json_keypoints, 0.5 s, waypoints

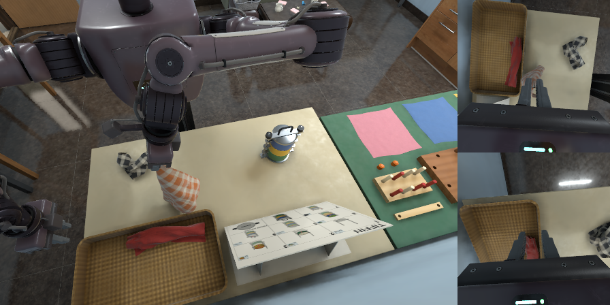R 451 -334 212, 0 0 -100, -100 0 0, 28. L 381 -38 362, 0 -34 -94, -100 0 0, 8. Base. Camera 668 77 844, -49 13 -86, 24 97 1
{"right": {"points": [451.0, -333.9, 332.1, 475.3, -333.6, 212.2, 427.0, -333.6, 212.1]}, "left": {"points": [380.3, 2.6, 474.4, 366.6, -38.1, 361.5, 394.8, -38.1, 361.6]}, "base": [0.0, 0.0, 0.000]}

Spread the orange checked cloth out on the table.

{"right": {"points": [451.3, -334.5, 331.4, 475.6, -334.2, 211.4, 427.3, -334.3, 211.3]}, "left": {"points": [381.4, 1.8, 475.4, 368.1, -38.7, 362.4, 394.9, -38.6, 362.4]}, "base": [-0.2, 0.1, 0.000]}
